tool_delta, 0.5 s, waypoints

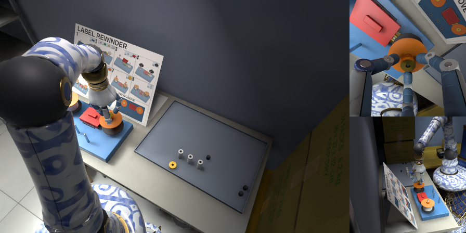R -215 632 489, 0 100 0, 96 0 -26, 35, tips 0 -25 146, 23 13 146, -22 13 147. Camera 756, 3 79 61, 100 -4 0

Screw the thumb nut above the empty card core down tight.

R500500500500501376500t500500500i499500500m500500500
